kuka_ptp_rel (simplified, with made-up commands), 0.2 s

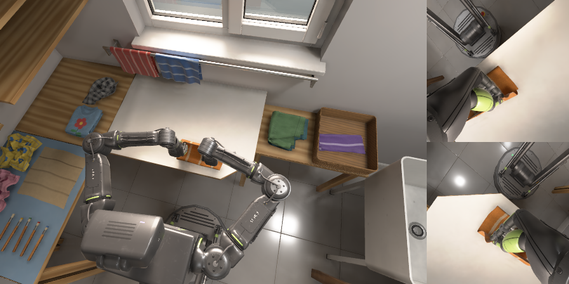R joints 94 32 -88 107 86 -89 -104, 479 -103 908, 71 1 -70, -70 1 -71, 0, tips 13 44 124, 22 46 124, 4 52 126, -13 47 122, -28 49 109. L joints 94 30 -89 106 86 -90 -104, 481 98 906, 71 0 -70, 70 0 71, 0, tips 10 -43 124, 18 -50 125, 2 -49 127, -13 -47 122, -28 -49 110. Torso joints 331. Base. Camera 142 -238 1887, 36 16 -92, 25 -97 -7

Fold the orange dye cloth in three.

R: PTP_REL {A1 -1.06, A2 0.67, A3 -0.59, A4 2.42, A5 -1.24, A6 0.66, A7 1.79}
R: GRIP(0.1)
L: PTP_REL {A1 -1.05, A2 0.59, A3 -0.57, A4 2.42, A5 -1.22, A6 0.63, A7 1.88}
